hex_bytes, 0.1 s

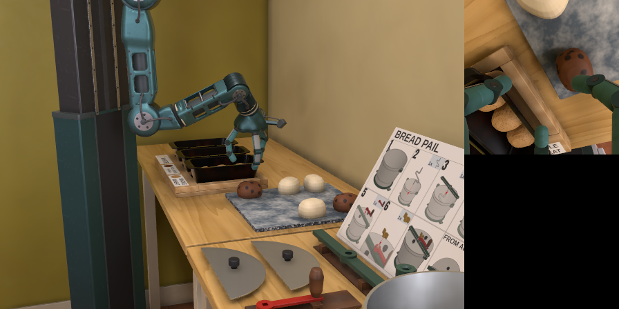R 46 415 1590, -4 99 12, -67 6 -74, 78, tips 0 -47 152, 41 24 153, -41 24 152. Base. Camera 529, 0 24 97, 100 1 0

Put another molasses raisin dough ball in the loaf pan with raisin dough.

86286484D80680182D77D800800800800800800800800800800800800
